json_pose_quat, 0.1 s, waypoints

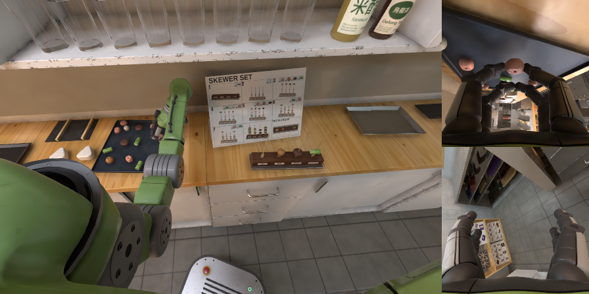R 215 -615 101, -44 -61 -66, -1 74 -68, 126, tips 18 -74 147, 18 74 147, -18 74 147, -18 -74 147. L 505 468 53, -33 47 -82, -82 -58 0, 25, tips 18 18 147, 18 -23 147, -18 -7 143, -18 7 143. Base. Head 19 52. Camera 104 26 656, 57 20 -79, 33 -94 0
{"right": {"position": [0.215, -0.615, 0.101], "rotation": [0.214, -0.077, -0.907, 0.354], "gripper": 0.126, "thumb": [0.018, -0.074, 0.147], "index": [0.018, 0.074, 0.147], "middle": [-0.018, 0.074, 0.147], "ring": [-0.018, -0.074, 0.147]}, "left": {"position": [0.505, 0.468, 0.053], "rotation": [0.138, -0.847, 0.439, 0.266], "gripper": 0.025, "thumb": [0.018, 0.018, 0.147], "index": [0.018, -0.023, 0.147], "middle": [-0.018, -0.007, 0.143], "ring": [-0.018, 0.007, 0.143]}, "base": [0.000, 0.000, 0.000], "head": [0.340, 0.912]}

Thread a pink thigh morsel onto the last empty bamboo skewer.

{"right": {"rotation": [0.207, -0.077, -0.909, 0.353]}, "left": {"position": [0.511, 0.408, 0.090], "rotation": [0.170, -0.785, 0.541, 0.251], "gripper": 0.011, "thumb": [0.018, 0.009, 0.144], "index": [0.018, -0.007, 0.142], "middle": [-0.018, -0.007, 0.142], "ring": [-0.018, 0.007, 0.142]}, "base": [0.000, -0.001, -0.001], "head": [0.358, 0.907]}
